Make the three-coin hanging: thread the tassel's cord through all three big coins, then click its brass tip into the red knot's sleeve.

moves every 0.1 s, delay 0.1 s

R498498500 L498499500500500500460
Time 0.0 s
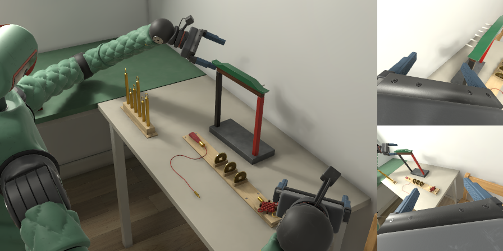C533 R564655430534537587593504462110e481739356 L531666621593534484471538412110e390710692

L499499500500500500460
L499498501500500500460
L499498501500500500460
L498498501500500500460
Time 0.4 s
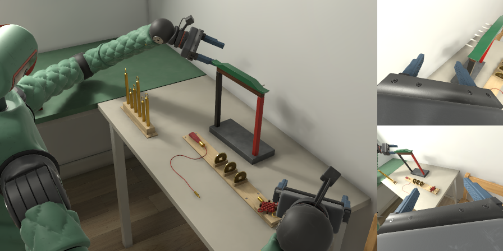C533 R564655429534537587593504462110e481739356 L531666621593534484471538412070e390710692

L498499500500500500460
L498499500500500499460
L499499500500500499460
L499499501500500500475
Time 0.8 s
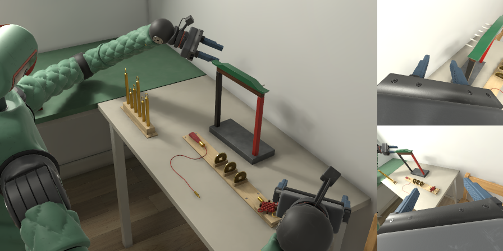C533 R564655429534537587593504462110e481739356 L531666621593534484471538412041e390710692

hold
L498498500
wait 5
L497498501
hold
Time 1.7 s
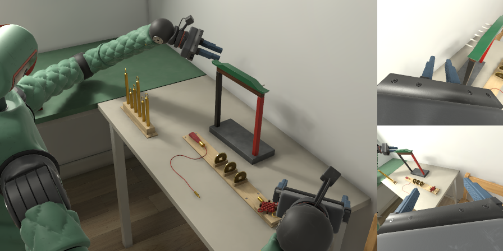C533 R564655429534537587593504462110e481739356 L531666621593534484471538412027e390710692

hold
hold
R499498501 L499498500
R499495501e501495500 L499494500e503498499
R498488500e500489500 L498489501e503492499
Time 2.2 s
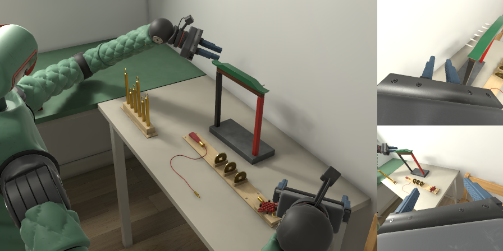C533 R564655430534537587593504462110e481739356 L530666621593534484471538412027e389710692

R498481500e500483500 L498482501e502485499
R498477500e501478500 L498477500e503481499
R498473501e502474499 L498473500e505478499
R499472501e502473498 L499472500e505478499
